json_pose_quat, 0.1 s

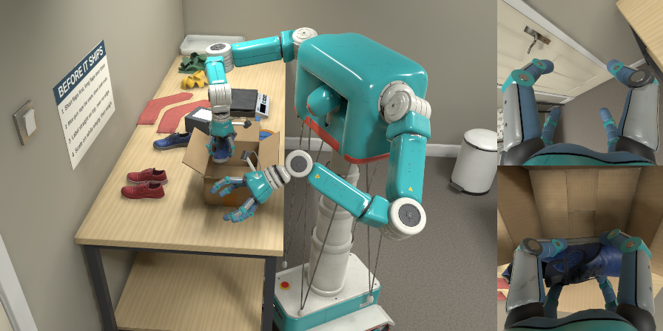R 427 -127 165, -5 -8 -100, 95 29 -7, 57, tips 0 -31 122, 41 0 123, 0 40 123, -27 0 121. L 573 285 267, 86 -17 -48, -24 -97 -9, 92, tips 0 53 123, 52 0 123, 0 -53 123, -53 0 123. Base. Camera 892 1138 997, -34 -76 -56, -92 40 1
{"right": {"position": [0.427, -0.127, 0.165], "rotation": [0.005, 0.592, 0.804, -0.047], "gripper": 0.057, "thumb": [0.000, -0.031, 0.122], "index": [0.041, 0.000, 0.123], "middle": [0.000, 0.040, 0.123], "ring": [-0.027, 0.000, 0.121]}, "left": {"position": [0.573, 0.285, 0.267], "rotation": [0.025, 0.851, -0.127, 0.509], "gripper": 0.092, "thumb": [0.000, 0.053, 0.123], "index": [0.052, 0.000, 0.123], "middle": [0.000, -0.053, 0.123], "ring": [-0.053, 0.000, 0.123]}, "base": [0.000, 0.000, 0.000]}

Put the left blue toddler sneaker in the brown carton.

{"right": {"position": [0.426, -0.127, 0.121], "gripper": 0.043, "thumb": [0.000, -0.015, 0.116], "index": [0.011, 0.000, 0.113], "middle": [0.003, 0.013, 0.114], "ring": [-0.006, 0.000, 0.112]}, "left": {"position": [0.573, 0.284, 0.267], "gripper": 0.093, "index": [0.053, 0.000, 0.123]}, "base": [0.000, 0.000, -0.001]}
